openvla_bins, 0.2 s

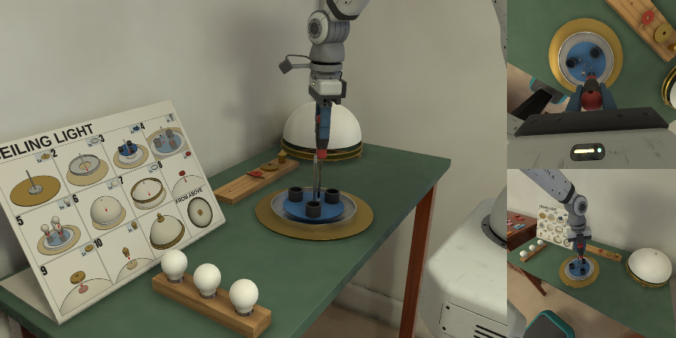R 154 -86 1040, 0 93 37, -9 -37 92, 31. Base. Camera 497, -1 -93 -37

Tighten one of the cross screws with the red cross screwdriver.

129 129 127 128 54 99 50 128 128 128
